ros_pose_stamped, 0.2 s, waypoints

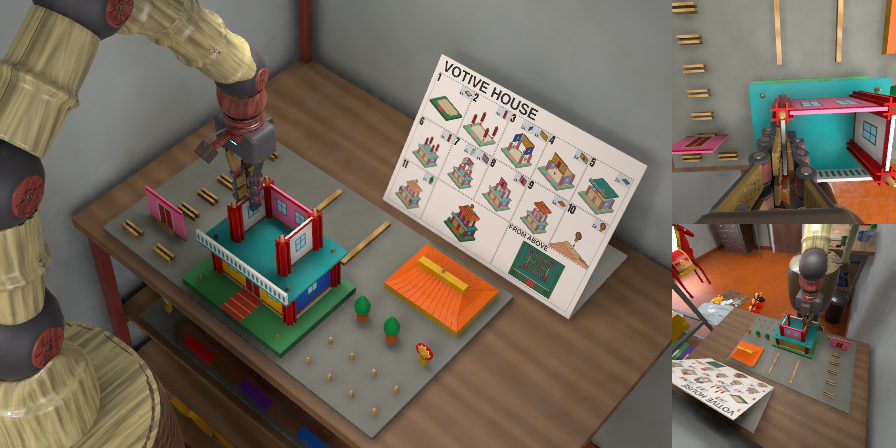R 542 80 179, 0 0 -100, -7 -100 0, 3. Base. Camera -306 -777 1461, 52 41 -75, 62 -78 0
pose: {position: {x: 0.5422, y: 0.0798, z: 0.1791}, orientation: {x: -0.999, y: 0.034, z: -0.001, w: 0.000}}
gripper: {position: 0.0029}
base: {forward: 0.0000, left: 0.0000, turn_left: 0.000}

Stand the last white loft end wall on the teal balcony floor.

pose: {position: {x: 0.5415, y: 0.0796, z: 0.1785}, orientation: {x: -0.999, y: 0.034, z: -0.001, w: 0.000}}
gripper: {position: 0.0183}
base: {forward: 0.0002, left: 0.0001, turn_left: 0.000}
